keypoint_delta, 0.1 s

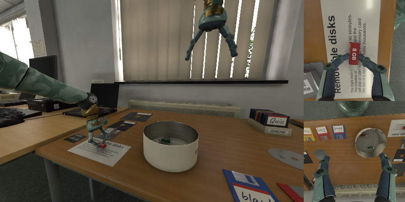R 137 -70 257, 0 100 0, -94 0 34, 83, tips 0 -50 96, 0 49 97. L -200 227 361, 26 96 -13, -43 0 -90, 12, tips 0 11 96, 0 -12 96. Camera 252, 0 16 99, 100 0 0

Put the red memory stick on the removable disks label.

R500500500500500499500500499 L500510500505500511495500490t500484492i500523487
